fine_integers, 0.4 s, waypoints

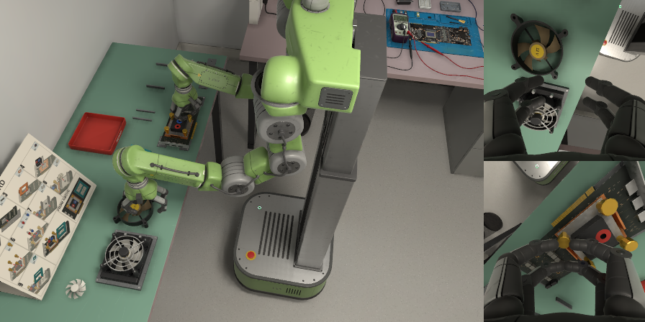R 459 -162 44, 5 -5 -100, 63 77 0, 13, tips 19 -15 132, 18 15 131, -18 5 131, -18 -6 131. L 458 299 114, 0 0 -100, -97 -24 0, 61, tips 18 38 141, 18 -38 140, -18 -39 140, -18 39 140. Base. Camera 43 892 1295, 11 -57 -82, -98 -18 0
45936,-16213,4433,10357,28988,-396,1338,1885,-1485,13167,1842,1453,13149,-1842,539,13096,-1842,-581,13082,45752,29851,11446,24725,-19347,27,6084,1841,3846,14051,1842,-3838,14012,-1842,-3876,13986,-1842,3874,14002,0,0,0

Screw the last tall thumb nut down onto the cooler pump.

44366,-16976,4287,22615,21124,-887,0,1889,-665,12740,1442,83,12366,-1842,-645,12394,-1842,529,12383,45770,29763,11468,24728,-19349,16,6125,1841,3858,14050,1842,-3844,14020,-1842,-3874,13966,-1842,3904,14007,40,-32,-1
